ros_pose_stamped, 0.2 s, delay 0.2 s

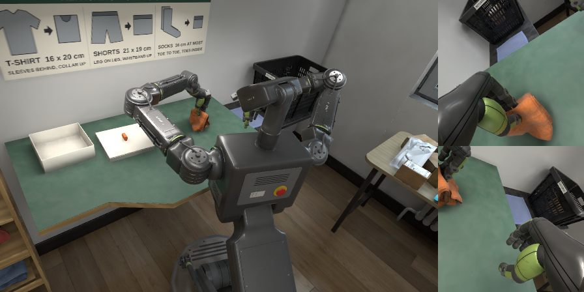R 385 -123 123, -1 -1 -100, 94 -34 0, 35, tips 15 22 125, 21 72 126, 4 72 125, -12 73 121, -27 74 110. L 544 41 85, 0 0 -100, -53 85 1, 6, tips 15 -26 124, 21 -47 125, 3 -47 125, -12 -47 122, -28 -49 109. Base. Camera -576 443 820, 71 -34 -61, -31 -94 16
right_pose: {position: {x: 0.3849, y: -0.1226, z: 0.1234}, orientation: {x: 0.818, y: 0.575, z: -0.005, w: 0.002}}
right_gripper: {position: 0.0354}
right_thumb: {thumb_x: 0.0152, thumb_y: 0.0215, thumb_z: 0.1246}
right_index: {index_x: 0.0206, index_y: 0.0717, index_z: 0.1255}
right_middle: {middle_x: 0.0040, middle_y: 0.0721, middle_z: 0.1250}
right_ring: {ring_x: -0.0124, ring_y: 0.0726, ring_z: 0.1213}
right_little: {little_x: -0.0275, little_y: 0.0744, little_z: 0.1096}
left_pose: {position: {x: 0.5445, y: 0.0412, z: 0.0849}, orientation: {x: 0.277, y: -0.961, z: -0.003, w: 0.001}}
left_gripper: {position: 0.0060}
left_thumb: {thumb_x: 0.0147, thumb_y: -0.0262, thumb_z: 0.1241}
left_index: {index_x: 0.0209, index_y: -0.0472, index_z: 0.1246}
left_middle: {middle_x: 0.0028, middle_y: -0.0472, middle_z: 0.1253}
left_ring: {ring_x: -0.0124, ring_y: -0.0474, ring_z: 0.1220}
left_little: {little_x: -0.0280, little_y: -0.0489, little_z: 0.1090}
base: {forward: 0.0000, left: 0.0000, turn_left: 0.000}

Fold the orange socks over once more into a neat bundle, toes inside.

right_pose: {position: {x: 0.3850, y: -0.1222, z: 0.1233}, orientation: {x: 0.818, y: 0.575, z: -0.005, w: 0.002}}
right_gripper: {position: 0.0355}
right_thumb: {thumb_x: 0.0152, thumb_y: 0.0222, thumb_z: 0.1243}
right_index: {index_x: 0.0206, index_y: 0.0719, index_z: 0.1255}
right_middle: {middle_x: 0.0041, middle_y: 0.0718, middle_z: 0.1256}
right_ring: {ring_x: -0.0124, ring_y: 0.0724, ring_z: 0.1213}
right_little: {little_x: -0.0274, little_y: 0.0746, little_z: 0.1096}
left_pose: {position: {x: 0.5197, y: 0.0846, z: 0.0493}, orientation: {x: 0.277, y: -0.961, z: -0.004, w: 0.003}}
left_gripper: {position: 0.0000}
left_thumb: {thumb_x: 0.0203, thumb_y: -0.0680, thumb_z: 0.1051}
left_index: {index_x: 0.0182, index_y: -0.0256, index_z: 0.1130}
left_middle: {middle_x: 0.0054, middle_y: -0.0359, middle_z: 0.1186}
left_ring: {ring_x: -0.0122, ring_y: -0.0476, ring_z: 0.1217}
left_little: {little_x: -0.0275, little_y: -0.0496, little_z: 0.1090}
